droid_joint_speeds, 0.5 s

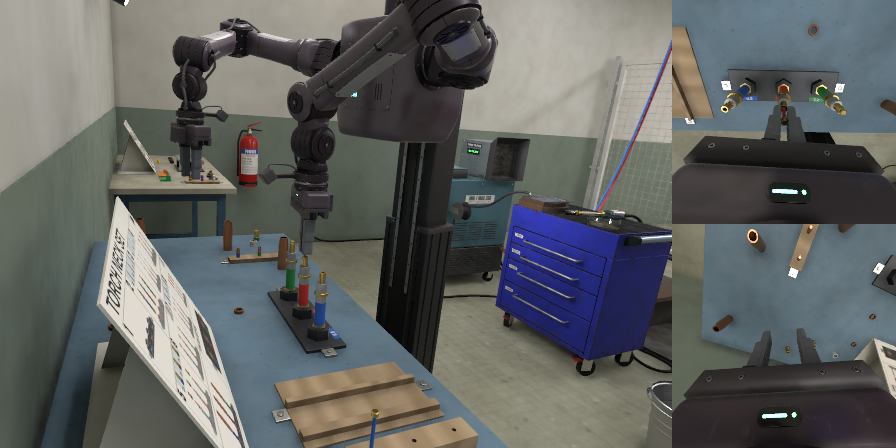R joints 112 57 -122 109 -74 7 129, 448 -286 247, 0 0 -100, -19 98 0, 36. L joints 100 30 -125 119 -59 -6 -24, 365 114 158, 0 -1 -100, -32 -95 1, 8. Torso joints 829. Base. Camera 863 810 434, -61 -75 -25, -78 62 8

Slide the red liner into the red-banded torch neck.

[0.00, 0.00, 0.00, 0.00, 0.00, 0.00, 0.00, 0.67, -0.03, -0.02, -0.01, -0.03, 0.02, -0.02, -0.01, 0.82, 0.000, 0.000, 0.000, 0.000]
